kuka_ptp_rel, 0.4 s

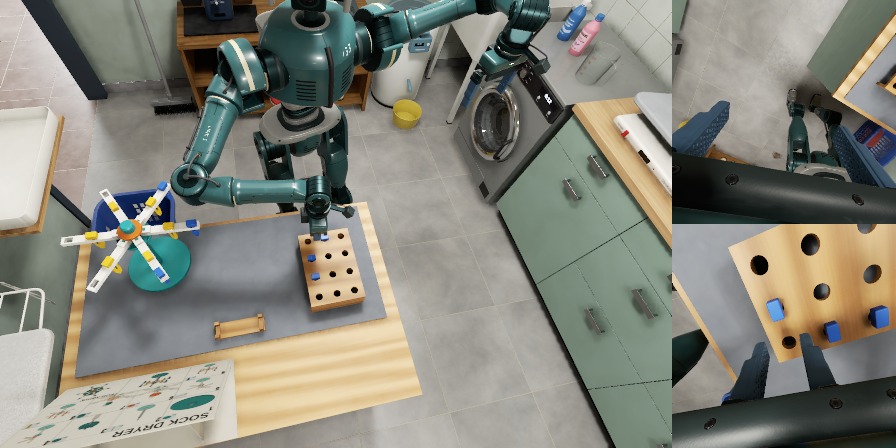R joints 70 46 -80 111 -104 91 -3, 419 -176 134, 0 0 -100, 92 -39 0, 34. L joints 139 53 -110 92 120 -109 39, 415 302 463, 0 0 -100, 0 -100 0, 110. Torso joints 479. Base. Camera 847 -429 1070, -39 29 -87, 49 87 7

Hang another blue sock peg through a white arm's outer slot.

R: PTP_REL {A1 -0.41, A2 -4.32, A3 -1.31, A4 -3.12, A5 -1.17, A6 -0.61, A7 -4.09}
L: PTP_REL {A1 -0.03, A2 -0.01, A3 -0.01, A4 -0.05, A5 -0.01, A6 0.01, A7 -0.04}
